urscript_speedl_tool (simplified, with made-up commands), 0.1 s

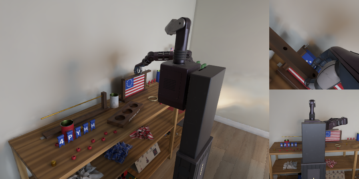R 39 418 1422, -9 99 6, -81 -11 57, 24, tips 13 22 105, 17 58 105, 3 58 105, -10 57 102, -23 55 92. Base. Camera 701, 1 37 93, 100 -3 0

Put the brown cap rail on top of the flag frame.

speedl(in_tool([0.000, 0.000, 0.000, 0.00, 0.00, 0.00]), a=5)
rq_move(228)
set_thumb([0.000, 0.000, 0.000])
set_index([0.000, 0.000, 0.000])
set_middle([0.000, 0.000, 0.000])
set_ring([0.000, 0.000, 0.000])
set_little([0.000, 0.000, 0.000])
set_base([0.067, -0.220, 0.01])
